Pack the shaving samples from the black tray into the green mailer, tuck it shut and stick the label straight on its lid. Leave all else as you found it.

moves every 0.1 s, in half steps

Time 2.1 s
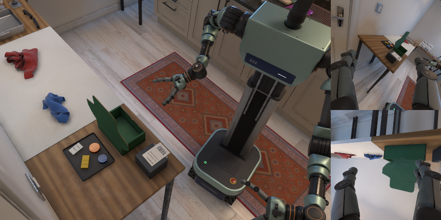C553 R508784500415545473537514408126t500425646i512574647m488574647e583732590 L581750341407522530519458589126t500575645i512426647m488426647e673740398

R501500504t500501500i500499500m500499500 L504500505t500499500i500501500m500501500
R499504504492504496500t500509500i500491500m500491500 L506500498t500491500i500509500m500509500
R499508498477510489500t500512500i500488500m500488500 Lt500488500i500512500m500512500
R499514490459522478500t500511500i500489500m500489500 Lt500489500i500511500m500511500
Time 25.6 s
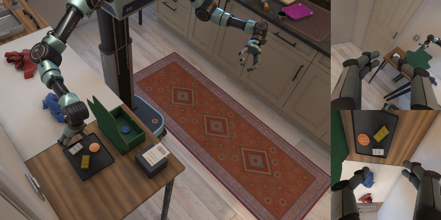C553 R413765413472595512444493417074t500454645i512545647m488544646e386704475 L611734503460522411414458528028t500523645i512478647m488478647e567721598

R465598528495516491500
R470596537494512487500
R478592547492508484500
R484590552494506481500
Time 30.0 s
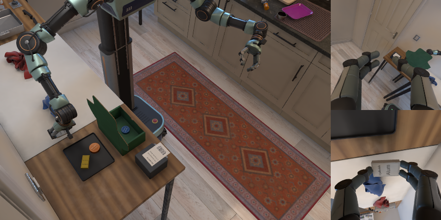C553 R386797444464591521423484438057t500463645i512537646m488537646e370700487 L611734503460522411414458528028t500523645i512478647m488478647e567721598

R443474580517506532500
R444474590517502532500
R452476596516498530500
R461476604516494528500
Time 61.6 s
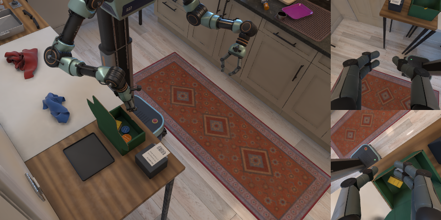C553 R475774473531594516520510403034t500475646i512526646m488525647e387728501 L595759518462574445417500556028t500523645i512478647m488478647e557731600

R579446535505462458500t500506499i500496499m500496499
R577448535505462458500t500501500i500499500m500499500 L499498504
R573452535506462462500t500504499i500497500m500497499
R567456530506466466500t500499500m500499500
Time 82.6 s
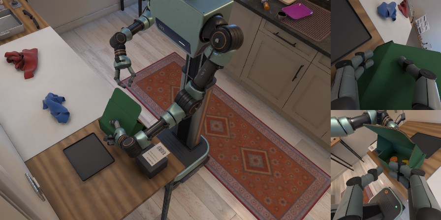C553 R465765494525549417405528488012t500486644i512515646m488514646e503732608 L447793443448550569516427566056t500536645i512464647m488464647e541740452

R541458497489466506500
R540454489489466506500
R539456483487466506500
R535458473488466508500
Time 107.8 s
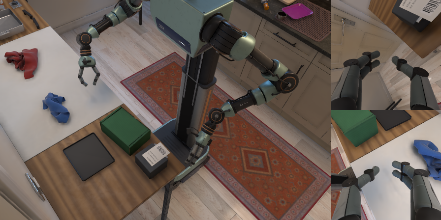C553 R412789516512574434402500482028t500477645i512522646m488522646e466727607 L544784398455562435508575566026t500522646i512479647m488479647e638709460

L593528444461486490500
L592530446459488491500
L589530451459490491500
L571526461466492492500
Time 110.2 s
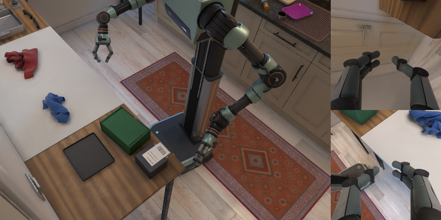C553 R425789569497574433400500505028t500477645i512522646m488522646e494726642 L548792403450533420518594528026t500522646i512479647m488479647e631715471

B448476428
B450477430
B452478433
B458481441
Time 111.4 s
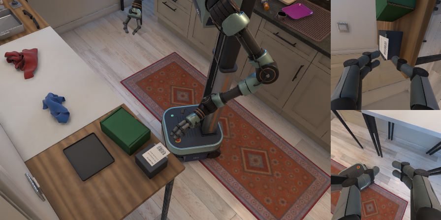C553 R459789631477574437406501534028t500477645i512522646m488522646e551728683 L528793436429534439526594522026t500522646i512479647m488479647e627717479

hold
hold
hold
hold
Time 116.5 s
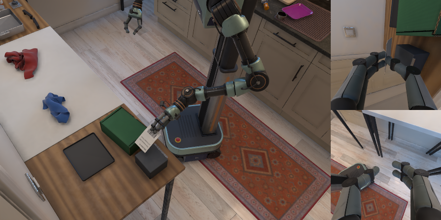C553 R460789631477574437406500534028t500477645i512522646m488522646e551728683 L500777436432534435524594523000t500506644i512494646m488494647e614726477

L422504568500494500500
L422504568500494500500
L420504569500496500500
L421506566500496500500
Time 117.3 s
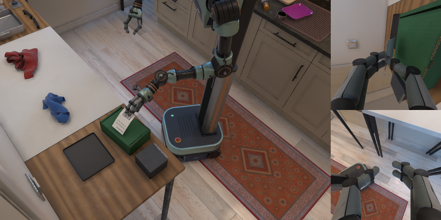C553 R460789631477574437406500534028t500477645i512522646m488522646e551728683 L470778460437532430522595524000t500506644i512494646m488494647e586746516

hold
hold
hold
hold
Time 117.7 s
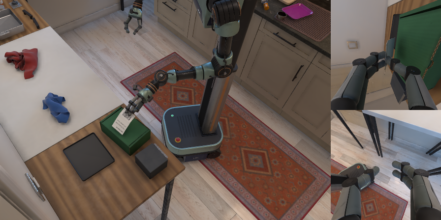C553 R460789631477574437406500534028t500477645i512522646m488522646e551728683 L470778460437533430522595524000t500506644i512494646m488494647e586746516

L501514504
L501528504502500499500
L504532505505498496500
L507530508506498494500
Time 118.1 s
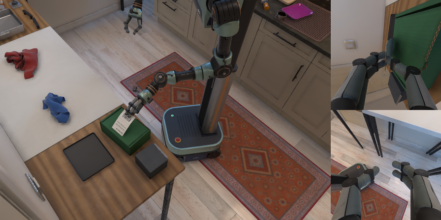C553 R460789631477574437406500534028t500477645i512522646m488522646e551728683 L470782460437534430523594526000t500506644i512494646m488494647e585746516

L510530511511500488500
L510528511516500484500
L508522510518500485500
L504516507516502486500t500493497i500508497m500508497
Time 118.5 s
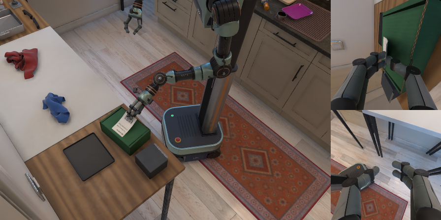C553 R460789631477574437406500534028t500477645i512522646m488522646e551728683 L472789462442548434531588536000t500506644i512494646m488494647e585747515

L500506500516500486500t500498499i500503499m500503499
L497498497520500483500t500501500i500499500m500499500
L494494496523500480500t500502500i500498500m500498500
L494496496526500477500t500499500i500500499m500500499
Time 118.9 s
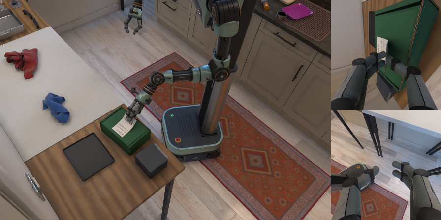C553 R460789631477574437406500534028t500477645i512522646m488522646e551728683 L471789461449564442542577548000t500508645i512493647m488493647e581747509

L494498496528500476500t500501500i500499500m500499500
L495498497528500476500t500507500i500493500m500493500
L495500497528500476500t500517500i500485500m500485500
L495502497527500474500t500509501i500496500m500496500
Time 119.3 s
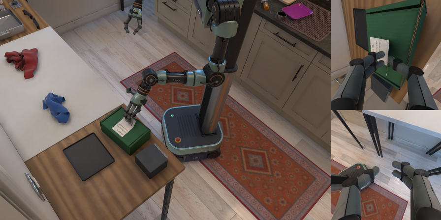C553 R460789631477574437406500534028t500477645i512522646m488522646e551728683 L470789460462582458554557562011t500515645i512487646m488487647e573746499

L497504497527500474500t500514500i500492500m500492500
L497506497528500476500t500515500i500491500m500491500
L497506497528500476500t500516499m500490500
L497506497528500476500t500510499i500494500m500494500
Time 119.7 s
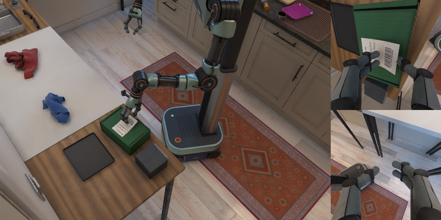C553 R460789631477574437406500534028t500477645i512522646m488522646e551728683 L469791459479595476563532571038t500532645i512477647m488477647e561743489

L499508496528500476500t500506499i500496500m500496500
L499508498526500477500
L499508498525500475500t500500501
L500508500528500476500t500495501
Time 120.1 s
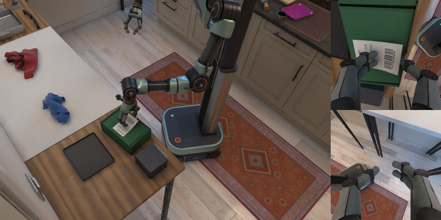C553 R460789631477574437406500534028t500477645i512522646m488522646e551728683 L469793459494600494566508575047t500537644i512473647m488473647e549737483

L500508500525500479500t500492501
L500506500520500483500t500500501i500501500m500501500
L503506503511500490500t500496499i500505499m500505499
L506504506t500494499i500506499m500506499
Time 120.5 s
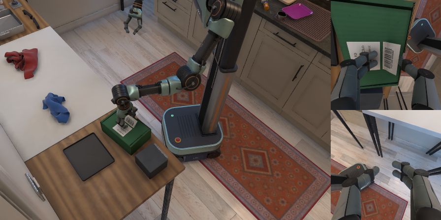C553 R460789631477574437406500534028t500477645i512522646m488522646e551727683 L468794458509599511566486574042t500533645i512474646m488474646e540732480

L513496515t500496499i500501500m500501500
L517488520t500506501i500490501m500490501
L513488515t500512501i500483501m500483501
L504496505498500501500t500511501i500485501m500485501
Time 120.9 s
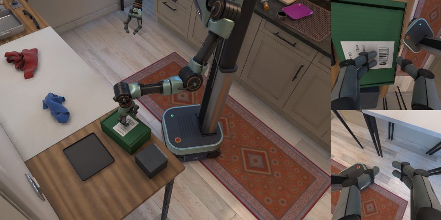C553 R460789631477574437406500534028t500477645i512522646m488522646e551727683 L470792460509599511566486574043t500532645i512472646m488472646e543734480

L487498485492500507500i500491500
L473498471485500513500t500503500m500496500
L473502469484500514500
L480508477487500511500
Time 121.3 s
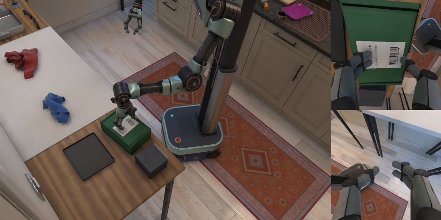C553 R460789631477574437406500534028t500477645i512522646m488522646e551728683 L465792455502600503566496575063t500541646i512461647m488460647e542733480

L492516490492500507500
L499522498
hold
L506512504i500498500
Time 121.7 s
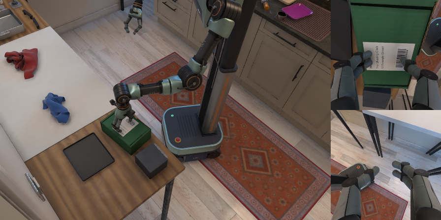C553 R460788631477574437406500534028t500477645i512522646m488522646e551727683 L464794453499600498566502575063t500541646i512462646m488461646e542733481

hold
Lm500499501
L505508503i500498501m500498501
L508488504502500499500i500497501
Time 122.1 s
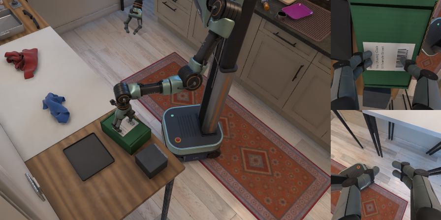C553 R460789631477574437406500534028t500477645i512522646m488522646e551728683 L464794453498600498566503575063t500541646i512461646m488461646e542733481

L511468507501500502500t500504500i500493501m500494501
L526454515495500510500t500512500i500488500m500487500
L547452527491500518500t500517500i500483500m500483500
L562458534487500523500t500514500
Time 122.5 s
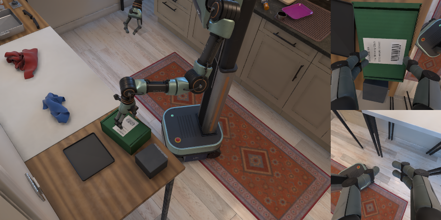C553 R460789631477574437406500534028t500477645i512522646m488522646e551727683 L468786456491599494566510575085t500551646i512449647m488449647e553737479

L568462539484500528500m500493499
L570464540485500530500
L570466540484500528500
L570466540482500529500
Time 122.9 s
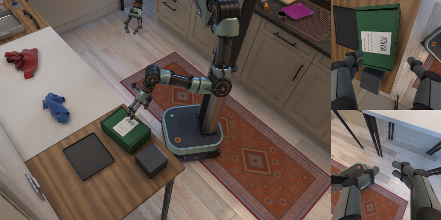C553 R460789631477574437406500534028t500477645i512522646m488522646e551728683 L482778463470594482561533572100t500559646i512442647m488442647e580738476

L571466542483500531500
L564468540486500528500
L554474535489500523500
L535484522492500515500
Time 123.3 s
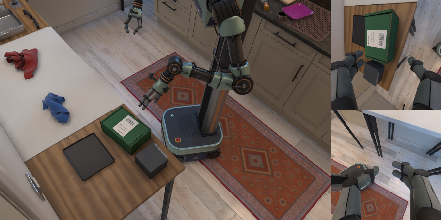C553 R460789631477574437406500534028t500477645i512522646m488522646e551728683 L495770471452583472552553567100t500559646i512442647m488442646e603733477

L515496512
L501502504498502501500
hold
L501502504500500500500
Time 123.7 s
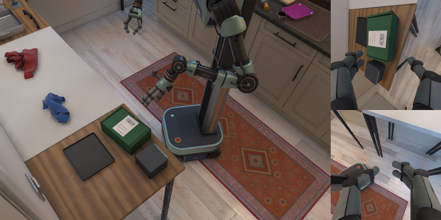C553 R460789631477574437406500534028t500477645i512522646m488522646e551728683 L497769471449581471551555566100t500559646i512442647m488442646e606731478

hold
hold
hold
hold
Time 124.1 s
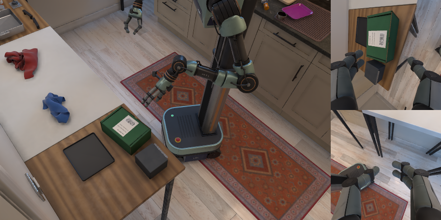C553 R460789631477574437406500534028t500477645i512522646m488522646e551728683 L497769472449581471551555566100t500559646i512442647m488442646e606731478

hold
hold
hold
hold
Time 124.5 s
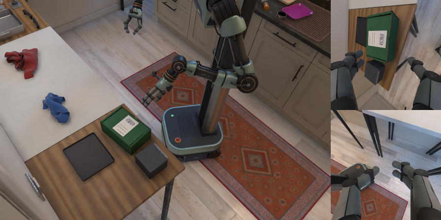C553 R460789631477574437406500534028t500477645i512522646m488522646e551728683 L497769472449581471551555566100t500559646i512442647m488442646e606731478

hold
hold
hold
hold
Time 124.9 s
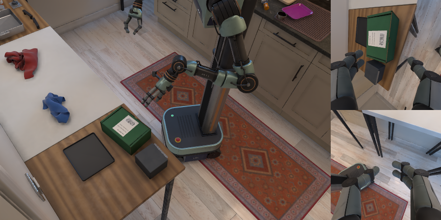C553 R460789631477574437406500534028t500477645i512522646m488522646e551728683 L497769472449581471551555566100t500559646i512442647m488442646e606731478

done
